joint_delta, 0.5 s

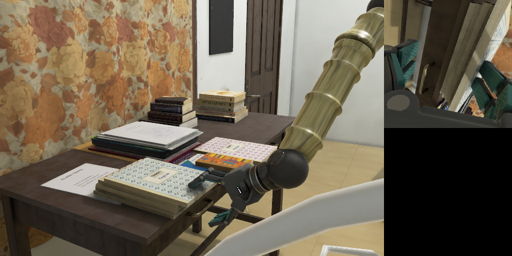R joints 114 1 24 77 69 54 36, 1024 -135 16, 69 -48 -54, 44 -31 84, 93. Torso joints 504. Base. Camera 1115 668 426, -7 -96 -27, -100 8 -1

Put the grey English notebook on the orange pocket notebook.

R509495506529501512517499 B500500500
